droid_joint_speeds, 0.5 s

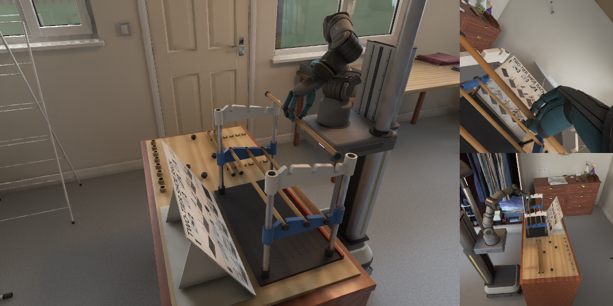R joints -21 19 40 82 -57 63 73, 450 347 375, 17 0 -98, 98 3 17, 7, tips 13 30 103, 19 50 104, 3 49 102. Torso joints 588. Base. Camera 835 987 704, -25 -82 -51, -95 30 -2

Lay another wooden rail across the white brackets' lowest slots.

[0.07, -0.05, -0.05, 0.35, -0.08, -0.34, 0.16, 1.00, 0.000, 0.000, 0.000, 0.000, 0.000, 0.000, 0.000, 0.000, 0.000, 0.000, 0.000, 0.000, 0.000]
